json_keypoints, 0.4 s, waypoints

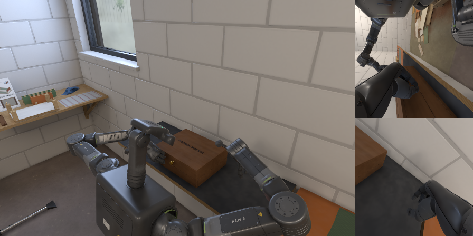R 524 -169 153, 0 0 -100, 100 2 0, 13, tips 15 27 125, 15 66 126, 6 43 74, -10 40 66, -22 39 59. L 380 241 76, 62 -25 -74, 36 93 -1, 0, tips 14 -39 125, 17 -51 125, 6 -44 69, -10 -41 59, -21 -41 54. Base. Camera -236 -556 861, 60 65 -46, 72 -69 -3
{"right": {"points": [523.3, -169.0, 272.6, 507.2, -169.2, 152.6, 539.9, -168.7, 152.7], "thumb": [15.3, 27.2, 124.6], "index": [15.1, 66.4, 125.7], "middle": [6.3, 43.4, 73.9], "ring": [-9.8, 40.2, 65.9], "little": [-21.7, 39.5, 59.2]}, "left": {"points": [305.0, 270.4, 165.4, 383.4, 250.1, 76.3, 376.2, 231.5, 76.4], "thumb": [14.2, -38.7, 124.9], "index": [16.7, -51.0, 125.5], "middle": [6.4, -43.6, 69.1], "ring": [-10.1, -41.4, 59.2], "little": [-21.4, -40.6, 53.7]}, "base": [0.0, 0.0, 0.000]}

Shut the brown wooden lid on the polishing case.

{"right": {"points": [523.8, -169.0, 272.3, 507.7, -169.2, 152.3, 540.2, -168.7, 152.3], "thumb": [15.4, 26.9, 124.6], "index": [14.9, 66.5, 125.7], "middle": [6.3, 43.5, 73.8], "ring": [-9.8, 40.2, 66.0], "little": [-21.5, 39.5, 59.3]}, "left": {"points": [306.8, 348.3, 218.1, 390.8, 343.3, 128.6, 371.7, 294.3, 128.9], "thumb": [14.8, -14.7, 124.2], "index": [14.5, -82.6, 126.2], "middle": [6.5, -43.6, 74.1], "ring": [-10.1, -40.4, 66.2], "little": [-21.5, -38.6, 59.2]}}
